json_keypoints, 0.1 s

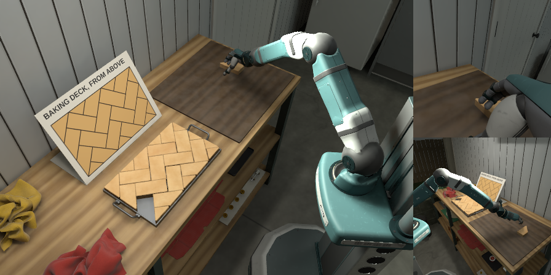R 462 -614 80, 55 -8 -83, -8 -100 4, 63, tips 15 8 124, 21 86 125, 4 86 126. Base. Camera 503 696 1114, 2 -65 -76, -100 -6 3
{"arm": {"points": [395.8, -604.2, 179.6, 464.9, -572.6, 77.9, 458.3, -655.0, 81.5], "thumb": [14.9, 8.0, 124.4], "index": [21.3, 85.9, 125.2], "middle": [4.3, 85.6, 125.5]}, "base": [0.0, 0.0, 0.000]}

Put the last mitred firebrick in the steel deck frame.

{"arm": {"points": [396.0, -604.3, 179.4, 465.2, -572.4, 77.9, 458.8, -654.9, 81.4], "thumb": [14.9, 7.9, 124.4], "index": [21.2, 86.0, 125.2], "middle": [4.6, 85.6, 125.3]}, "base": [13.6, -0.6, -0.091]}
